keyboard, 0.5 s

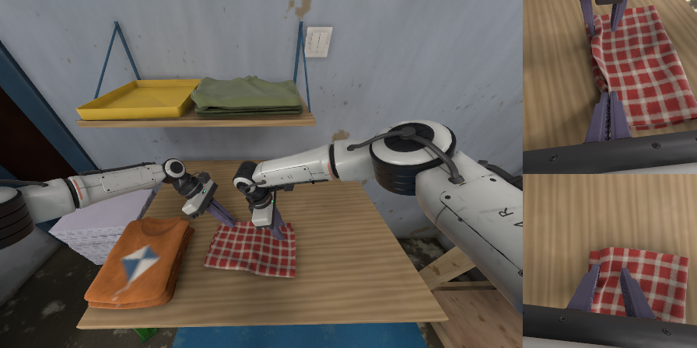R 63 520 325, 37 93 2, -12 6 -99, 37. L -104 521 356, 60 79 -13, -16 -5 -99, 3. Base. Head 0 40. Camera 1384, 0 64 77, 100 0 0

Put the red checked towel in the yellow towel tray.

R> d1 r3 w10 i3 q1 z23 L> z2
